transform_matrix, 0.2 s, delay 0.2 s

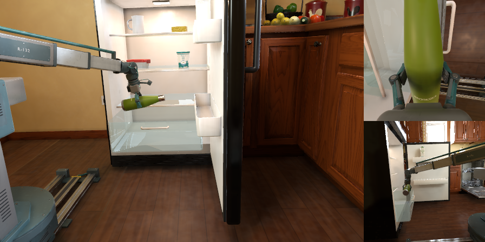R 798 -426 478, 19 -17 -97, -98 -3 -19, 71. Base. Camera -853 -754 812, 96 4 -26, 4 -100 -3
matrix: -0.001 -0.982 0.188 0.798 -0.985 -0.031 -0.167 -0.426 0.170 -0.185 -0.968 0.478; gripper: 0.071
base: 0.000 0.000 0.000

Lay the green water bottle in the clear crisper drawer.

matrix: 0.007 -0.979 0.203 0.867 -1.000 -0.009 -0.013 -0.412 0.015 -0.203 -0.979 0.384; gripper: 0.063
